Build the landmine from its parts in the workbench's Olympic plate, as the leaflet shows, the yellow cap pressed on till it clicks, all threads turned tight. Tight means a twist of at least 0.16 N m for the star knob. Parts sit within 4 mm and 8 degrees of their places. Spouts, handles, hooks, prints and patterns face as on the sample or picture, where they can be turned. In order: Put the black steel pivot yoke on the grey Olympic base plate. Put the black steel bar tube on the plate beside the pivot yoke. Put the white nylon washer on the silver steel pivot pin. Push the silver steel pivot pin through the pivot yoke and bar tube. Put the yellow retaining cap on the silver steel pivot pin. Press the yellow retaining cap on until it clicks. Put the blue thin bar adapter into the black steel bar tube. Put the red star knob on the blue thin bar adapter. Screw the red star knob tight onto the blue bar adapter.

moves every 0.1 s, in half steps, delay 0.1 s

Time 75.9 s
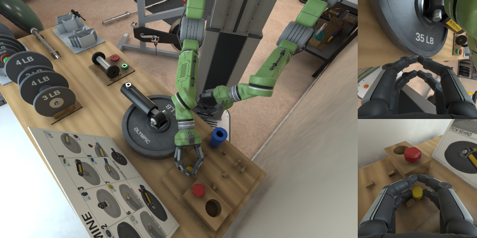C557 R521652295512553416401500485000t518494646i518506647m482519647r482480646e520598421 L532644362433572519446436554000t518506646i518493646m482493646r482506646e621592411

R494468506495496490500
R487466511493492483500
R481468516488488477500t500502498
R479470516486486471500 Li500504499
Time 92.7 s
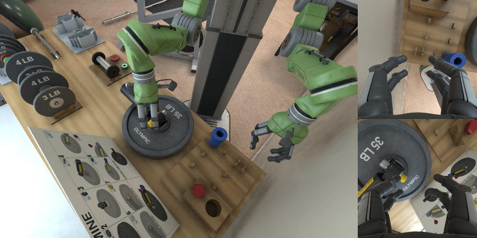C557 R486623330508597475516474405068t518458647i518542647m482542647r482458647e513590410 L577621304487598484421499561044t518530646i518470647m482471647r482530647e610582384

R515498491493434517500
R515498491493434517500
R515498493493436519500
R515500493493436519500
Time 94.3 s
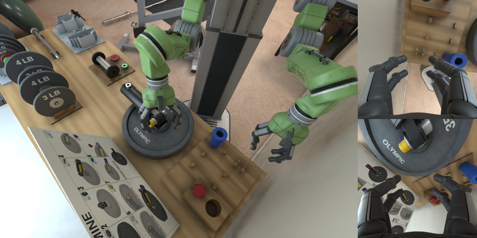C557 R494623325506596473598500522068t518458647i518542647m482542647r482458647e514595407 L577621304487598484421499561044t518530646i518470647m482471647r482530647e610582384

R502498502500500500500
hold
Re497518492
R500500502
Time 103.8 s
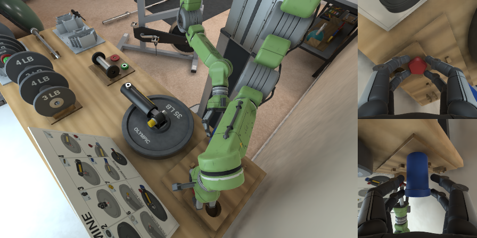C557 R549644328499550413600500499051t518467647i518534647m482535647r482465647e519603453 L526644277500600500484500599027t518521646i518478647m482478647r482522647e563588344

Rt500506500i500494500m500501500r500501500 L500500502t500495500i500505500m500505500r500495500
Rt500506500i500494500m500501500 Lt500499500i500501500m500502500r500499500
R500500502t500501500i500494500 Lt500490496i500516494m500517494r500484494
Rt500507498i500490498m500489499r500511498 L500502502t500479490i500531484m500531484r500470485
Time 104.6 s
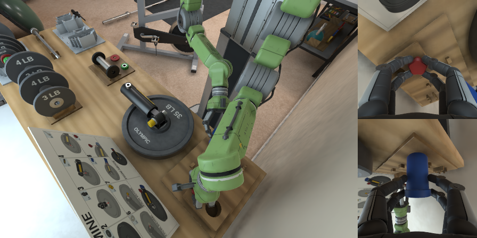C557 R548644328499550414600500499038t518474646i518528646m482533646r482469646e519603453 L526644277500600500484500599017t520516645i518484645m482484645r482517645e563588344

R500490502 L500476504
R500480502500502498500 L498468504
R496466504502506494500r500541482 L496460504
R489458507503512488500 L495454508
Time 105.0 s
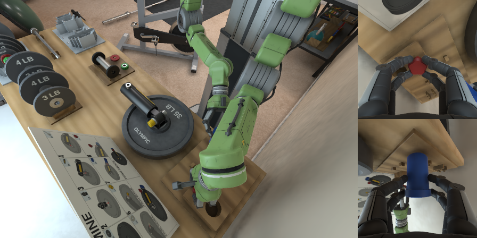C557 R548641328499551414600499498038t518474646i518528646m482533646r482469646e519603453 L526638277500600500484500599017t519516645i518484645m482484645r482517645e563586344

R479448510506520479500 L491450513
R469446513512526473500 L487448515
R457448513515532467500 L483450517
R449456516517536465500 L482456520498500500500
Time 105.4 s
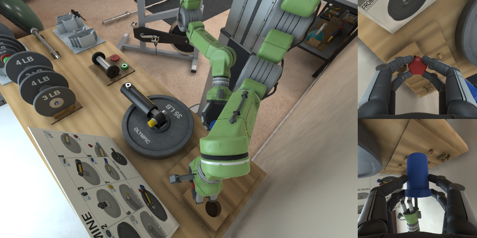C557 R542632330494558419596482480038t518474646i518528646m482533646r482469646e519602453 L523628279500600500484500599017t519516645i518484645m482484645r482517645e562582344

R439468517517538463500 L476468522498500502500
R431476518517540463500 L470478526498500504500e495498512
R425482518517540461500 L466488529496500504500e495506512
R423484518517538461500 L462492529496500504500e495508514
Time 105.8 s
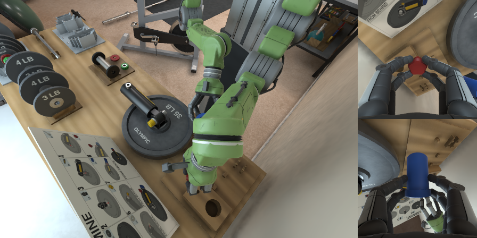C557 R528627333491570429579462452038t518474646i518528646m482533646r482469646e520601452 L517623284498600498484502599017t519516645i518484645m482484645r482517645e561581346

R421486518517538463500 L460494531496500504500
R421488516517538463500 L460494529496500504500
R423488516517538463500 L462494529494500504500
R423486518517538463500 L464494527494500506500
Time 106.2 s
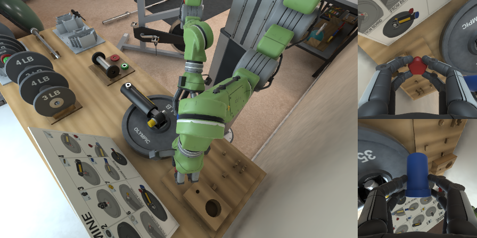C557 R512625337495580440551451430038t518474646i518528646m482533646r482469646e521598448 L509623289495600495484505599017t519516645i518484645m482484645r482517645e560582349

R423486518517538463500 L464494529496500506500
R423488518517538463500 L464496529496500504500
R423488518517538465500 L464494529496500504500
R425488520515536467500 L468494525496500504500
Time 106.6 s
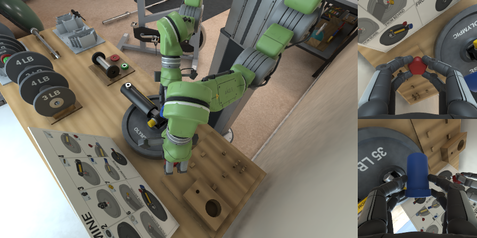C557 R496623340503587451516451414038t518474646i518528646m482533646r482469646e518596440 L501622295492599492484507598017t519516645i518484645m482484645r482517645e560582351

R424490528517536465500 L477494518
R421494540517536463500 L487496513498500502500
R416496553517538463500
R413500563517538463500
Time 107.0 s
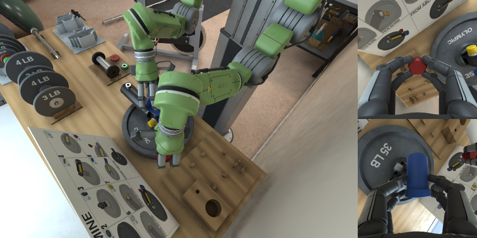C557 R480622348514590459482462409038t518474646i518528646m482533646r482469646e511592435 L498621297490599490484508598017t519516645i518484645m482484645r482517645e559582352

R411500569517538463500
R412502573517536463500
R412504573517536463500
R414504575517536465500
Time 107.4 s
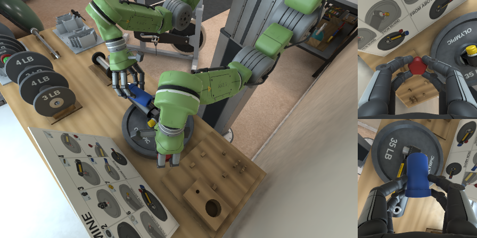C557 R462623363529589464451482415038t518474646i518528646m482533646r482469646e501587433 L498621297490599490484508598017t519516645i518484645m482484645r482517645e559582352

R418504579516532469500 Lt498476488i501536479m501536479r501463479
R424504584512526475500e444492506 Li501536479m501536479r501463479e498498498
R435504591509518483500e455488516 Li501536479m501536479r501463479e498500498
R443506595507514489500 Li501536479m501537478r501464479
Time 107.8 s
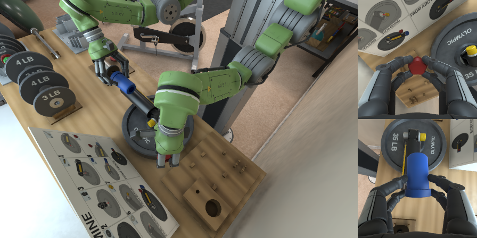C557 R446624380539585465433500425038t518474646i518528646m482533646r482469646e491583435 L498622297490599491484508598017t519516645i518484645m482484645r482517645e559582352

R455512590505508492500 Li501536479m501537478r501464479
R464526577504504494500 L502502502i501536479m501537478r501464479
R474536554502502498500 Li501536479m501537478r501463479
R486548531502502500500 Li501536479m501537478r501463479
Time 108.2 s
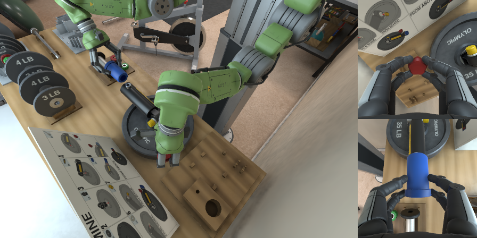C557 R438628395542584465430505429038t518474646i518528646m482533646r482469646e486580439 L498622297490599490484508598017t519516645i518484645m482484645r482517645e559582352

R495556514 Li502536479m502537478r502463479
R500556504 Li502536479m502537478r502463479
R504546500 Li502536479m502537478r502463479
R506536498 Li502536479m502537478r502463479
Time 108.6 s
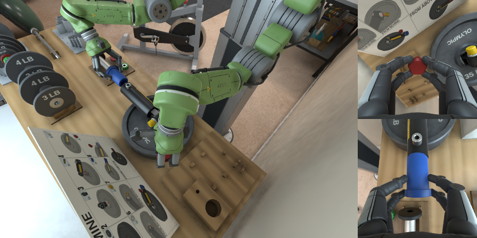C557 R437640397542584465430506429038t518474646i518528646m482533646r482469646e486586439 L498622297490599490484508598017t519516645i518484645m482484645r482517645e559582352

R506524498 Li502536479m502537478r502463479
R504514500 Li502536479m502537478r502463479
Li502536479m502537478r502463479
Rt500528488i500459480m500457482r500541484 Li502536479m502537478r502463479
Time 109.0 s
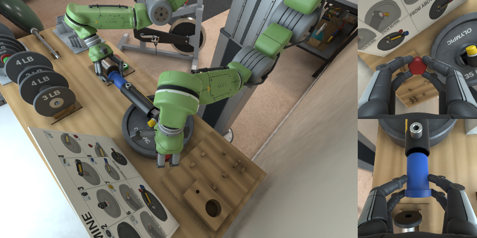C557 R438644397542584465430505429038t518474646i518528646m482533646r482469646e486587439 L498622297490599490484508598017t519516645i518484645m482484645r482517645e559582352

Li502536479m502537478r502463479
Li502536479m502537478r502463479
Li502536479m502537478r502463479
Li502536479m502537478r502463479
Li502536479m502537478r502463479
Li502536479m502537478r502463479
Li502536479m502537478r502463479
Li502536479m502537478r502463479
R502498500 Li502536479m502537478r502463479
L504498500i502536479m502537478r502463479
Li502536479m502537478r502463479
R502498500 Li502536479m502537478r502463479
Li502536479m502537478r502463479
